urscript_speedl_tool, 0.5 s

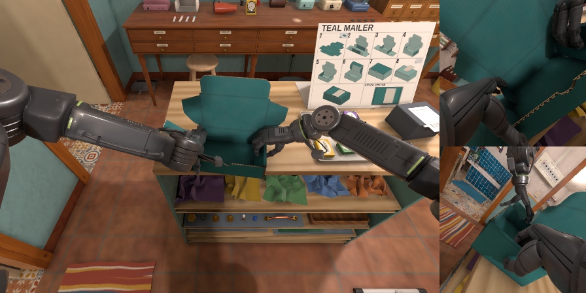R 132 505 393, -26 96 4, -95 -26 15, 16, tips 13 26 103, 18 55 104, 3 56 105, -10 56 102, -23 58 92. L -57 498 388, 2 99 14, -10 14 -98, 81, tips 12 23 95, 17 -105 94, 2 -112 90, -11 -102 94, -24 -100 76. Base. Head 0 50. Camera 1375, 0 77 64, 100 0 0

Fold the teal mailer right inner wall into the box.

speedl(in_tool([-0.002, -0.006, -0.004, 0.32, 0.00, -0.02]), a=5) # right
rq_move(255) # right
set_thumb([0.004, 0.025, -0.021]) # right
set_index([-0.001, -0.022, -0.010]) # right
set_middle([0.001, -0.016, -0.007]) # right
set_ring([0.000, -0.011, -0.005]) # right
set_little([0.000, -0.004, 0.000]) # right
speedl(in_tool([-0.001, 0.000, 0.000, 0.00, 0.00, 0.00]), a=5) # left
rq_move(0) # left
set_thumb([0.000, -0.008, 0.005]) # left
set_index([0.000, 0.007, 0.004]) # left
set_middle([0.000, 0.002, 0.000]) # left
set_ring([0.000, -0.002, 0.000]) # left
set_little([0.000, 0.000, 0.000]) # left
set_base([0.000, 0.000, 0.000])
set_head([0.00, 0.00])
